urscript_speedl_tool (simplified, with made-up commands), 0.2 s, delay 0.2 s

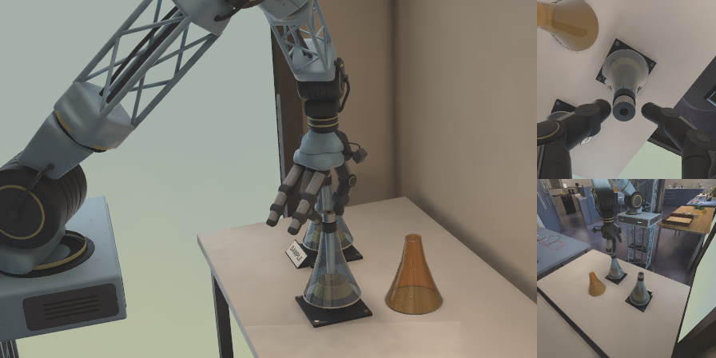R 74 673 1548, 0 100 0, -73 0 -68, 38, tips 0 -32 176, 30 125 157, 0 29 178, -30 124 157. Base. Camera 902, -2 36 93, 100 7 0

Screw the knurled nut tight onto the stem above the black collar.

speedl(in_tool([0.000, -0.003, 0.007, 0.00, 0.00, 0.28]), a=5)
rq_move(235)
set_thumb([0.000, 0.031, -0.017])
set_index([0.000, -0.013, 0.011])
set_middle([0.000, -0.060, -0.027])
set_ring([0.000, -0.014, 0.011])
set_base([0.000, 0.000, 0.00])
